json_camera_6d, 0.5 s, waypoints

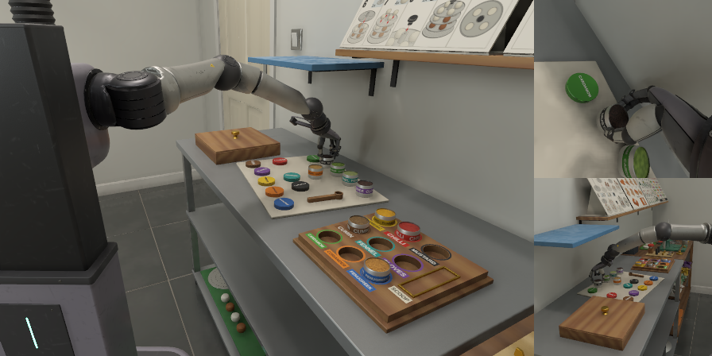R 206 -73 1160, 0 92 38, 81 -22 55, 40, tips 13 13 104, 20 66 105, 5 66 105, -8 34 54. Base. Camera 416, 0 -92 -38
{"arm": {"position": [0.206, -0.073, 1.160], "rotation": [-0.590, -0.309, 0.746, 0.807, -0.222, 0.547], "gripper": 0.040, "thumb": [0.013, 0.013, 0.104], "index": [0.020, 0.066, 0.105], "middle": [0.005, 0.066, 0.105], "ring": [-0.008, 0.034, 0.054]}, "base": [0.000, 0.000, 0.000]}

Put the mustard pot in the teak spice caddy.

{"arm": {"position": [0.210, -0.102, 1.128], "rotation": [-0.569, -0.315, 0.760, 0.822, -0.213, 0.528], "gripper": 0.024, "thumb": [0.014, 0.026, 0.102], "index": [0.019, 0.059, 0.104], "middle": [0.005, 0.058, 0.103], "ring": [-0.008, 0.034, 0.051]}, "base": [0.000, 0.000, 0.000]}
